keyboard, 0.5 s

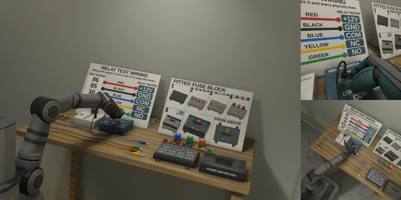R -117 580 1639, -31 74 60, 89 1 45, 0, tips 21 30 104, 14 47 105, 6 38 53. Base. Camera 640, 3 27 96, 99 -11 0

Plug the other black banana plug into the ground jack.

> d1 f3
